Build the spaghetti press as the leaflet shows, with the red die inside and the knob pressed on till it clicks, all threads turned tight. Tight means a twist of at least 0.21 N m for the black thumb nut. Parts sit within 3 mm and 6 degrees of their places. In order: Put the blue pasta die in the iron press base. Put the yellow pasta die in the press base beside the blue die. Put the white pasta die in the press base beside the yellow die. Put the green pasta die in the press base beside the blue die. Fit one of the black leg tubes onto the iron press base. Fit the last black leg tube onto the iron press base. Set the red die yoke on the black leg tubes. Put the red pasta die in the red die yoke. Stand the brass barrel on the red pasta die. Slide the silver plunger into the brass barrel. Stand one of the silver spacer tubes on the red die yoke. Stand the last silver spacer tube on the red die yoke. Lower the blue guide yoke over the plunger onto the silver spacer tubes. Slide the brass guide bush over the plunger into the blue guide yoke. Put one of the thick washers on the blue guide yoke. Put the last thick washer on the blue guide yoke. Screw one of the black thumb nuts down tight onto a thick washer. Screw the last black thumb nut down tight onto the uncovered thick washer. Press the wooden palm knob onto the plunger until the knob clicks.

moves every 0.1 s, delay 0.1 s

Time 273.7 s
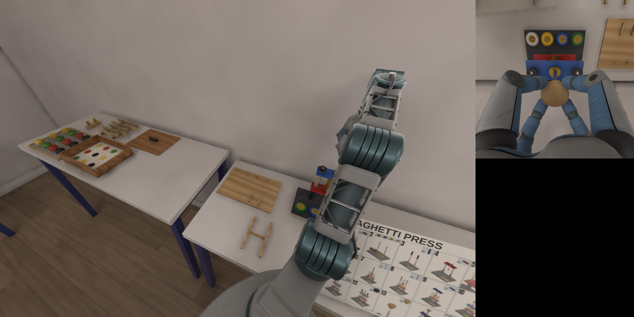C540 R609607385500600500466500594039t500472657i529500657m500529657r471500657e571558326

R500505500t500532482i455500467m498453467
R500506500m498453467
R500506500m498453467
R500509500m498453468
R500511501m498453468
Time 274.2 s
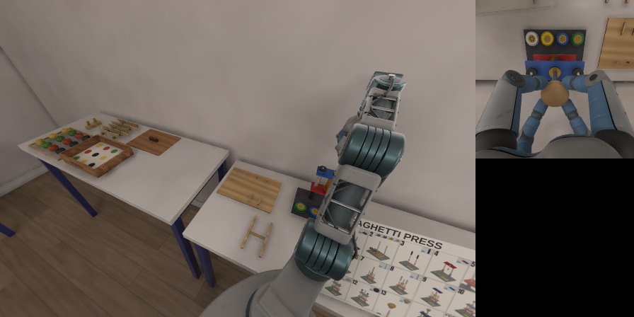C540 R609608386501600501466499594038t500472656i529500656m500529657r471500657e571558325

R500513501t500533481i456500469m500453467
R501500501
hold
R500500501500500500500
hold
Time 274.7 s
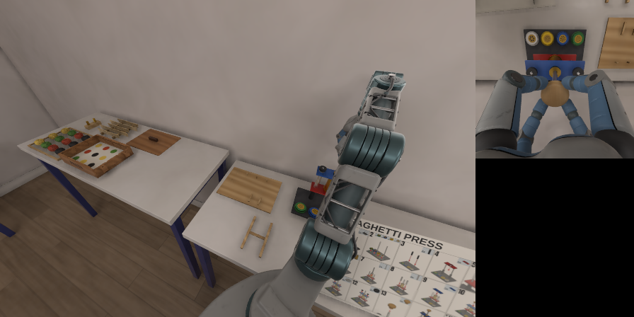C540 R609608385500600500466500594038t500472656i529500656m500529657r471500657e571558326

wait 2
Rt500521490i470500484m500468483r531500483
Rt500504499i495500498m500494498r506500498
Rt500498500i502500500m500502500r498500500
Rt500497500i503500500m500504500r496500500
Rt500493500i507500500m500507500r493500500
Rt500492500i508500500m500507500r492500500
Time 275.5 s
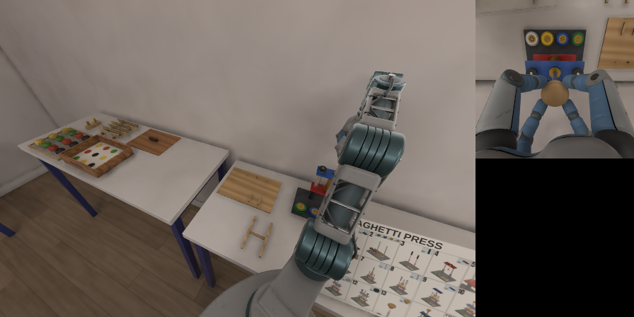C540 R609608385500600500466500594046t500468657i532500657m500533657r467500657e571558325

Ri505500500m500505500r495500500
Rm500502500
Ri500500501
Rt500500501
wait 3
R499489499t500497500i504500500m500503500r497500500
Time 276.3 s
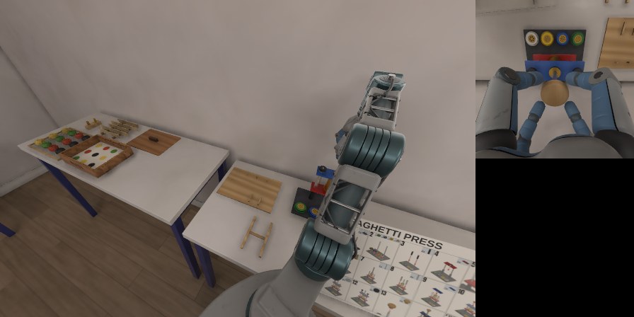C540 R609609385500600500466500594058t500461658i538500658m500539657r462500657e571558325

R497479497t500494500i506500500m500506500r494500500
R489474489
R481476481499500500500
R473481475
R468487473
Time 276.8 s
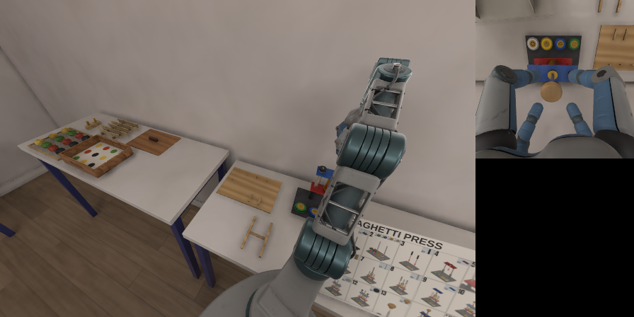C540 R601597378501600500466500594070t500455658i544500658m500544658r456500658e566555320

R467491476
R470493481
R476497488
R482501492
R490502496
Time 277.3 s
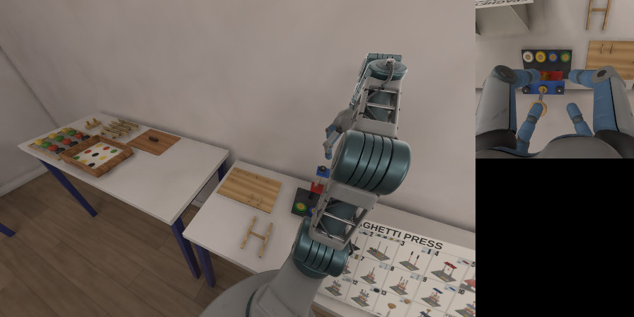C540 R587595369501600500466500594070t500455658i544500658m500545658r456500658e556552308

hold
hold
hold
hold
hold
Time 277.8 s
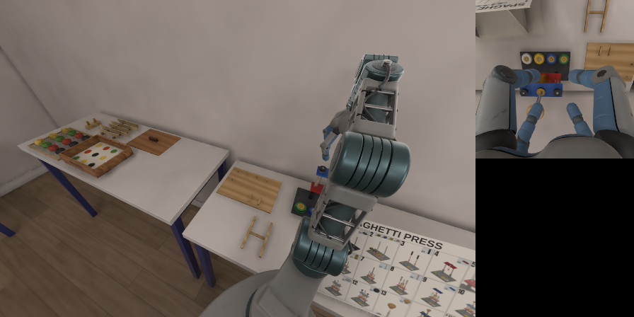C540 R586595369500600500466500594070t500455658i544500658m500545658r456500658e556552308

hold
hold
hold
hold
hold
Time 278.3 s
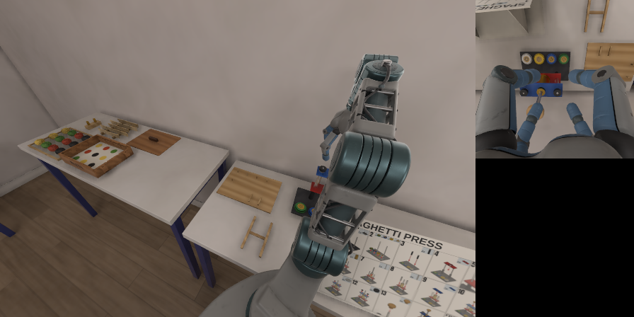C540 R586595369500600500466500594070t500455658i544500658m500545658r456500658e556552308

done
